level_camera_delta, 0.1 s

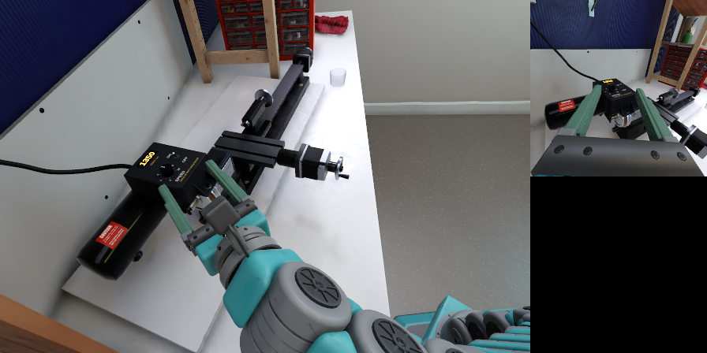R -138 299 273, -56 7 82, 83 0 56, 60. Camera 1442, -8 74 67, 99 11 0

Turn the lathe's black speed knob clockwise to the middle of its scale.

R506496495500500500500
